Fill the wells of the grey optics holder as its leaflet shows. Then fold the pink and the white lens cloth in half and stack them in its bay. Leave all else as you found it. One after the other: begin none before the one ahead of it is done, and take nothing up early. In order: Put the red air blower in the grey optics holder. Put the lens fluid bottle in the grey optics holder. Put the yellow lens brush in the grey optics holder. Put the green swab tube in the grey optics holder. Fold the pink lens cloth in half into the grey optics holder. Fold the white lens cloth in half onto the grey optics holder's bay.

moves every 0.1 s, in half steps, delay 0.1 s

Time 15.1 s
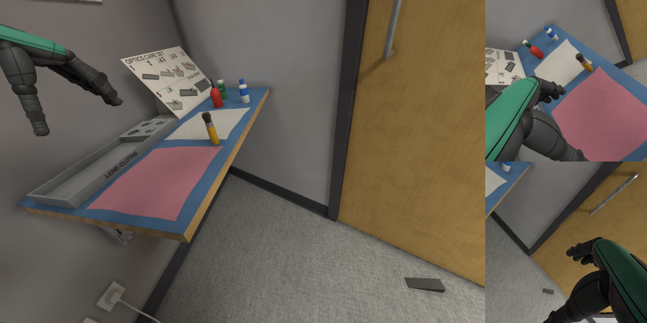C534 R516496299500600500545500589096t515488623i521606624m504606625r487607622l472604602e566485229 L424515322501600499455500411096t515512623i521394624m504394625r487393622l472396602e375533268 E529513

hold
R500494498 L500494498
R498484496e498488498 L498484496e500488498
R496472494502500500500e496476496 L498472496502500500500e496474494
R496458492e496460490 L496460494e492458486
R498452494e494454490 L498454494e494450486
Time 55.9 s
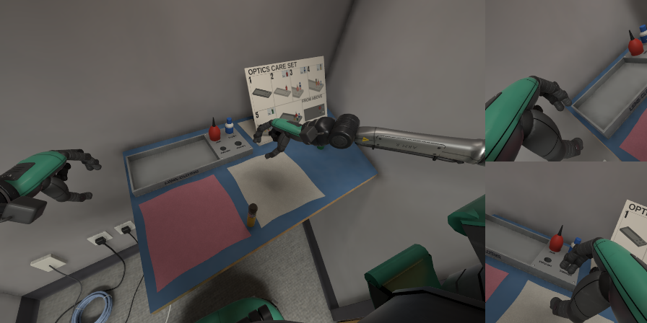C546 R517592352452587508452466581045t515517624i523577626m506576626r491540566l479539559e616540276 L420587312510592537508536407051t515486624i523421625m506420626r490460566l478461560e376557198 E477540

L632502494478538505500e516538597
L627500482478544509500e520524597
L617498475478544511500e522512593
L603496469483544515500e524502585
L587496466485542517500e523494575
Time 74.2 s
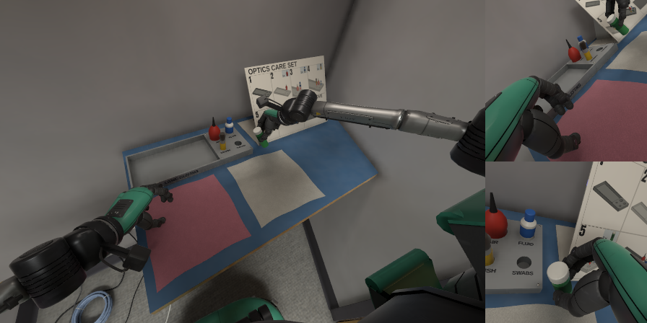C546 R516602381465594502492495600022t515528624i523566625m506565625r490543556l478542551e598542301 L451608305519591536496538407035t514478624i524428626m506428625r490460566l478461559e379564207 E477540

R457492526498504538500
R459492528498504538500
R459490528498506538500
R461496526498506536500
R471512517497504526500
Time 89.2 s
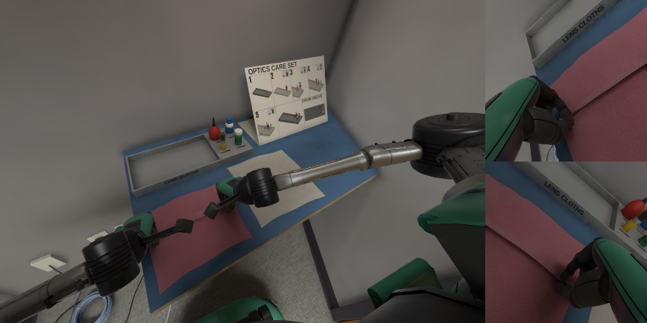C546 R490623317495600495444502583000t515540624i516558625m507544567r490541560l478541554e589550307 L446624292500600499546499411000t515453622i516439624m506455563r490458556l478458551e387576221 E477540

R504506498t500505498i501493498l500499502 Li502509497
Rt501510496i502488496m500500499r500500499l500500499
Rt502513495i503485494m500500497r500500497l500500498
hold
R504498498i502486495m500500497r500501497l501501498 L502498498
R502488496m500500497l501501498 L502488498
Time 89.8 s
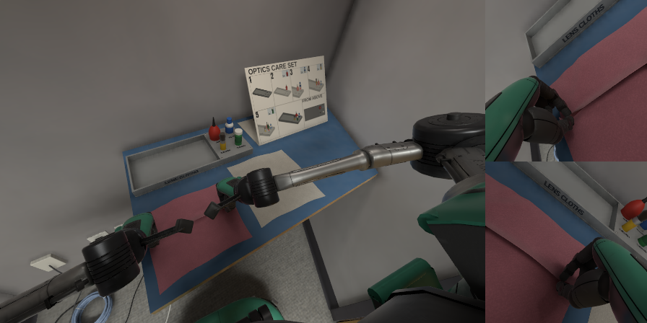C546 R490623317495600495445502583000t516541623i517557625m507544567r490541559l479540554e589550307 L446624292500600499546499411000t516452622i516439624m506455563r490457556l478458551e387576221 E477540

R500478498r500501498l500501498 L502478500
R500474500m500501498r500501498 L502472500
R500472500l500501499 L500472500
R500474500m500501499l500501499 L500474500
R498482500r499501499 L500482500
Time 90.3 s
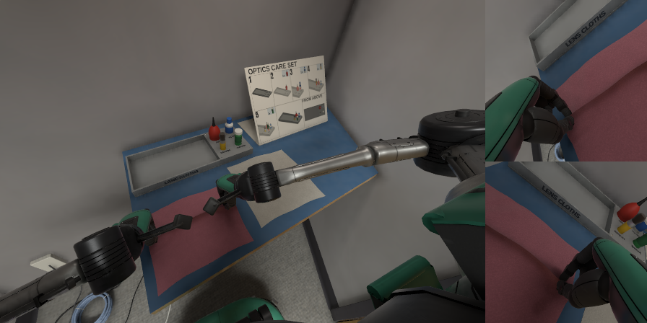C546 R490617317495600494445502583000t516543623i516556625m507545564r490542557l478542552e590548307 L447618292500600499546499411000t516453622i516439624m506455563r490457556l478458551e386575222 E477540

R498492500
Rm500500499
hold
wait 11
Lt500504500i500502499m500501503r500502502l500501501
Lt499519502i499493501m500501504r500501504l501502505
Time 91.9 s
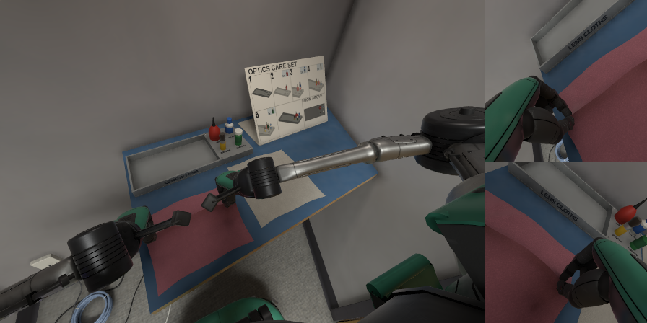C546 R490616317496600494445502583000t516543623i516556625m507545563r490543556l478542551e590547307 L447617292500600499546499411000t516453622i516439624m506455563r490457556l478458551e386575222 E477540

Lt499526502i499488501m500500507r500502509l501503507
Lt499522502m500500505l501502507
Lr500501505
Lm500501505r500500502
hold
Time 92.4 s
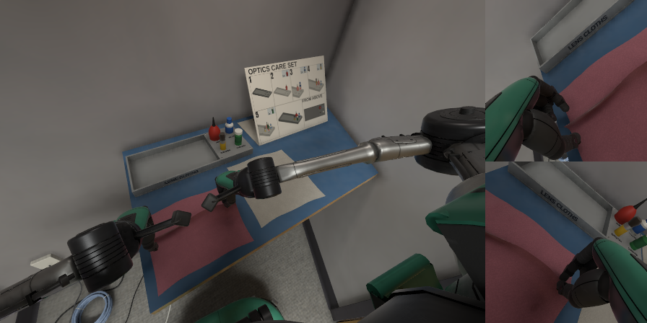C546 R490616317496600494445502583000t516543623i516556625m507545563r490543556l478542551e590547307 L447617292500600499546499411022t515479624i515427625m506456571r490459565l479461559e386575222 E477540

R500502500 L502502498r500500501
R500510500 L506512494
R500518500 L508522490
R500520498 L506526490
R500518498 L502524492502500500500
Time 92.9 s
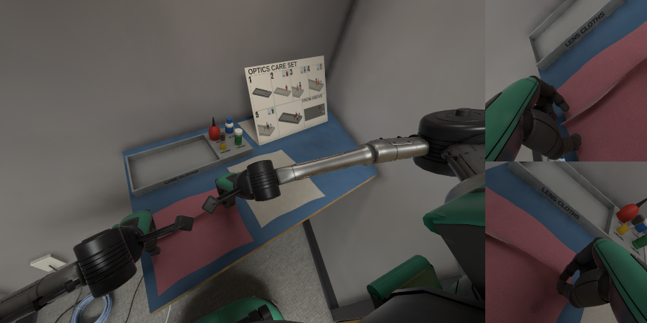C546 R490619317496600494445502583000t516543623i516556625m507545563r490543556l478542551e589549307 L448621290500600499546499411023t515480624i515427625m506457574r490459566l479461559e387576221 E477540

L500522496
R502504500 L500520498t500496500i500503500
L502512500t500490500i500508500
L500506500502500500500t500488500i500510500
L500504500t500488500i500511500
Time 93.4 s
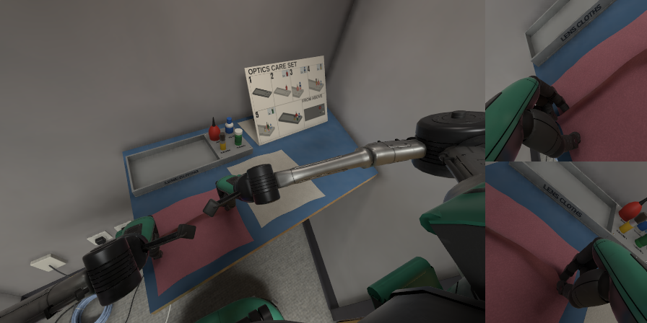C546 R490620317496600494445502583000t516543623i516556625m507545563r490543556l478542551e589549307 L448624290500600500546500411015t514474625i515431626m506457574r490459566l479461559e387577220 E477540

Lt501497500i501512500
L498506502498498500500t501493498i501504499r500500499
Lt502485496i502509497m500500497r500500497l500499498
L498506502498500500500t502479494i502513495l501500497
Lm500500497r500500497l501500497
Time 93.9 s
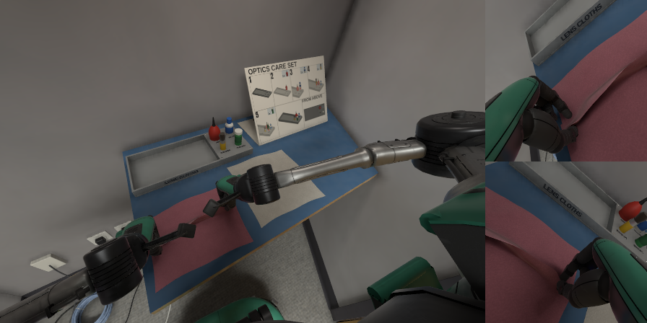C546 R490620317496600494445502583000t516543623i516556625m507545563r490543556l478542551e589549307 L448625290501600499546499411000t515462623i516444624m506457571r490459563l479461557e387577220 E477540

Lt501490497i501509497m500500497r500500497l501499498
L500502498498500500500m500500497l501500498
Lm500500497r500500497l500500498
Lt501490497m500500497l500500498
R500496500 L498496500m500500497r500499497l500500498
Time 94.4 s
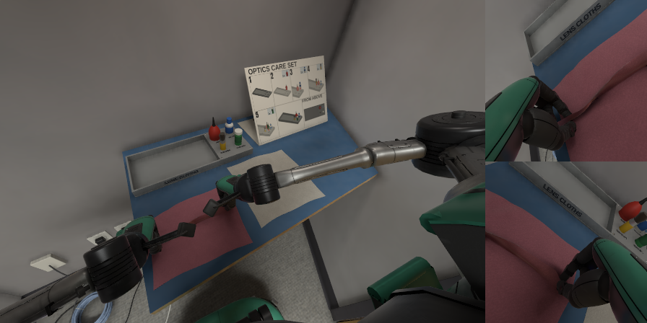C546 R490620317496600494445502583000t516543623i516556625m507545563r490543556l478542551e589549307 L448625290501600499546498411000t515461623i516444624m507456567r490460560l479460554e387577220 E477540

R500490500 L496486502m500500497r500499497l500499498e494490506
R500486500 L496478506i502509497m500500497e494486510
R500484500 L496474506r500499498l500499499
R498484500 L496472506m500499498l500499499
R500484500 L496474506t501491497i501510497
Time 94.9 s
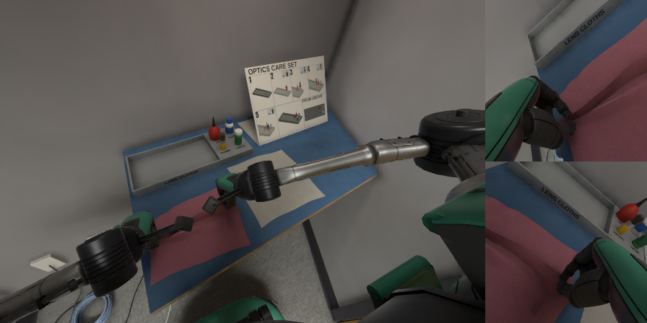C546 R490617317496600494445502583000t516543623i516556625m507545563r490543556l478542551e590548307 L447620291501600498546498411000t516460623i517444624m507456564r490458557l478459552e386575222 E477540

R500488500 L498480504m500499499r499499499l500499499
hold
Lt501490496
Li502510496
hold
hold
Li501510496
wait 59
R498478502 L498484502
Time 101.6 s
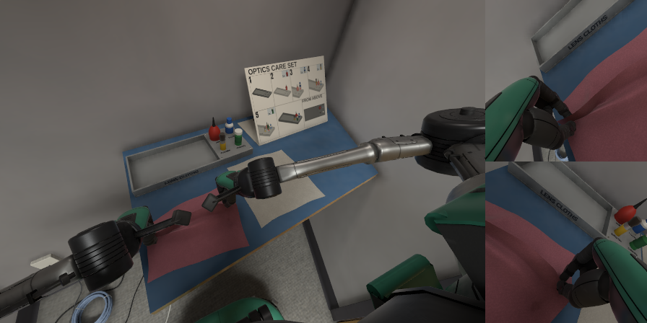C546 R490616317496600494445502583000t516543623i516556625m507545563r490543556l478542551e590548307 L447617292501600498546498411000t515460623i516445624m507455563r490457556l478458551e386574223 E477540

R496454504 L498470506
R496434506 L498458508
R496428510502500500500 L498454508
R491430520 L495454518502502500500
R487440533504498496500 L491462530
